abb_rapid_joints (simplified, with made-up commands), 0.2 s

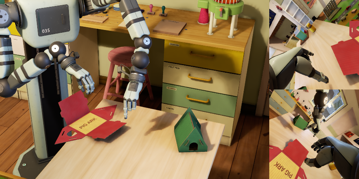R joints 20 11 137 131 20 87 -132, 424 31 166, 26 13 -96, 88 37 29, 37, tips 13 14 104, 18 63 105, 3 64 105, -10 65 102. L joints 121 3 -6 88 -31 -3 -36, 585 141 129, 1 -3 -100, -74 67 -3, 56, tips 13 7 104, 12 -86 105, 5 -37 62, -8 -34 55. Torso joints 748. Base. Camera 1829 -471 1046, -77 39 -51, 45 89 1
T_ROB_R: MoveAbsJ [20.1,10.9,137.2,130.6,20.4,87.3,-132.3], v10, fine, tool0;
T_ROB_R: g_MoveTo 36.8;
T_ROB_R: Set_thumb [12.6,14.3,104.2];
T_ROB_R: Set_index [17.8,63.1,105.4];
T_ROB_R: Set_middle [3.3,64.3,105.1];
T_ROB_R: Set_ring [-10.4,64.8,102.0];
T_ROB_L: MoveAbsJ [121.3,2.6,-5.5,88.5,-31.1,-3.2,-36.3], v10, fine, tool0;
T_ROB_L: g_MoveTo 55.6;
T_ROB_L: Set_thumb [12.6,7.0,104.3];
T_ROB_L: Set_index [12.3,-85.9,104.8];
T_ROB_L: Set_middle [5.2,-36.6,62.3];
T_ROB_L: Set_ring [-8.4,-33.7,55.5];
Set_torso [747.6];
Set_base [0.0,0.0,0.0];

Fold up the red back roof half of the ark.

T_ROB_R: MoveAbsJ [21.1,20.7,128.0,138.1,13.6,88.7,-128.4], v300, fine, tool0;
T_ROB_R: g_MoveTo 36.9;
T_ROB_R: Set_thumb [12.6,14.7,104.7];
T_ROB_R: Set_index [17.9,63.9,105.7];
T_ROB_R: Set_middle [3.3,64.4,105.5];
T_ROB_R: Set_ring [-10.4,64.9,101.9];
T_ROB_L: MoveAbsJ [118.9,1.9,-4.4,85.5,-26.3,-1.2,-30.5], v100, fine, tool0;
T_ROB_L: g_MoveTo 55.2;
T_ROB_L: Set_thumb [12.5,7.0,104.3];
T_ROB_L: Set_index [12.2,-85.9,104.9];
T_ROB_L: Set_middle [5.2,-36.6,62.4];
T_ROB_L: Set_ring [-8.4,-33.7,55.6];
